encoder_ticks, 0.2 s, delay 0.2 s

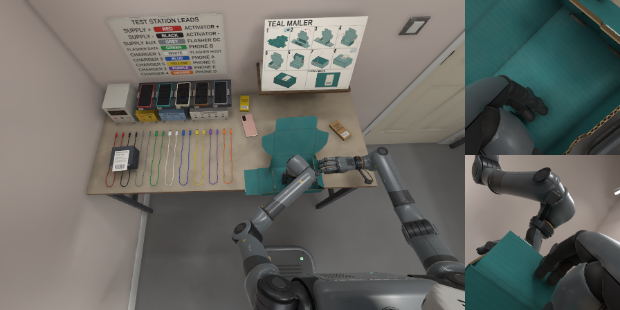R joints 28 27 -13 58 117 -86 -98, 549 -120 914, 1 74 -68, -2 68 74, 47, tips 17 14 124, 26 77 125, 6 79 125, -15 79 121. L joints 31 18 -47 88 36 -94 48, 480 38 866, -61 3 -79, -79 7 61, 68, tips 18 -9 124, 28 -91 126, 6 -95 124, -17 -92 121. Torso joints 770. Base. Camera 191 300 1940, 41 2 -91, -2 -100 -3
2363,2353,1899,2711,3374,1075,934,47,17,14,124,26,77,125,6,79,125,-15,79,121,2396,2253,1518,3044,2456,977,2592,68,18,-9,124,28,-91,126,6,-95,124,-17,-92,121,770,0,0,2048

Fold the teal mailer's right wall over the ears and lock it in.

2367,2338,1878,2715,3343,1104,937,48,17,15,124,26,80,125,6,78,125,-16,79,121,2396,2251,1517,3035,2461,976,2589,67,18,-11,124,28,-93,126,6,-96,125,-17,-93,121,770,0,0,2048
